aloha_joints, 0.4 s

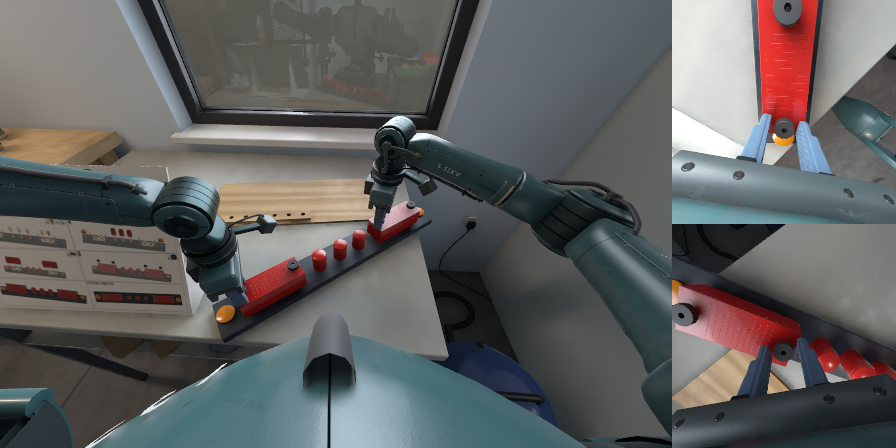R joints 73 27 -72 87 -106 100 168, 507 -119 81, 0 -1 -100, -93 38 0, 33. L joints 112 49 -121 133 91 -70 -169, 321 177 80, 0 0 -100, -94 -35 0, 32. Torso joints 345. Base. Head -1 46. Camera 110 -2 474, 70 -1 -72, -2 -100 0
[1.948, 0.855, -2.113, 2.327, 1.584, -1.226, -2.954, 0.30, 1.281, 0.472, -1.249, 1.510, -1.844, 1.741, 2.933, 0.30, 0.345, 0.000, 0.000, 0.000, -0.020, 0.800]

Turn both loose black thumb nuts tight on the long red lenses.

[1.955, 0.856, -2.120, 2.331, 1.584, -1.222, -2.233, 0.30, 1.315, 0.483, -1.299, 1.513, -1.811, 1.707, 2.229, 0.30, 0.345, 0.000, 0.000, 0.000, -0.020, 0.800]
